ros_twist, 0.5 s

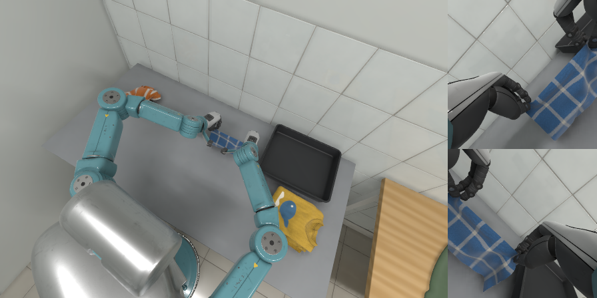R 681 112 902, 23 9 -97, 87 43 24, 0, tips 14 37 125, 22 50 126, 5 51 125. L 616 281 902, 22 9 -97, -93 -26 -24, 0, tips 17 -44 122, 25 -55 125, 4 -53 124. Base. Camera 259 -126 1692, 35 32 -88, 77 -64 7

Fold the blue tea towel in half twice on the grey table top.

right_twist: {linear: {x: -0.062, y: -0.023, z: -0.060}, angular: {x: 0.02, y: -0.04, z: 0.00}}
right_gripper: {position: 0.000}
right_thumb: {thumb_x: 0.000, thumb_y: 0.000, thumb_z: 0.000}
right_index: {index_x: 0.000, index_y: 0.000, index_z: 0.000}
right_middle: {middle_x: 0.000, middle_y: 0.000, middle_z: 0.000}
left_twist: {linear: {x: -0.061, y: -0.023, z: -0.059}, angular: {x: 0.03, y: -0.04, z: 0.00}}
left_gripper: {position: 0.000}
left_thumb: {thumb_x: 0.000, thumb_y: 0.000, thumb_z: 0.000}
left_index: {index_x: 0.000, index_y: 0.000, index_z: 0.000}
left_middle: {middle_x: 0.000, middle_y: 0.000, middle_z: 0.000}
cmd_vel: {linear: {x: 0.000, y: 0.000}, angular: {z: 0.000}}
